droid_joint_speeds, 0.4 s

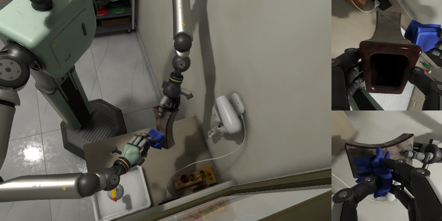R joints 57 67 -66 106 -34 31 25, 547 -144 1180, 19 90 -38, -44 43 79, 11, tips 0 -16 143, 23 4 146, 0 13 147, -23 1 145. L joints 109 40 -121 109 -26 13 -120, 552 17 1164, 13 -65 -75, -31 -74 59, 55, tips 0 37 145, 23 -35 146, 0 -35 147, -23 -36 146. Torso joints 904. Base. Camera 618 -387 2064, -7 41 -91, 88 45 14

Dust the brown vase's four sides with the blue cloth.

[0.00, 0.00, 0.00, -0.01, 0.00, 0.00, -0.02, 1.00, 0.000, 0.000, 0.000, 0.000, 0.000, 0.000, 0.000, 0.000, 0.000, 0.000, 0.000, 0.000, 0.00, 0.00, 0.00, 0.00, 0.01, 0.00, -0.01, 0.69, 0.000, 0.000, 0.000, 0.000, 0.000, 0.000, 0.000, 0.000, 0.000, 0.000, 0.000, 0.000, 0.000, 0.000, 0.000, 0.000]
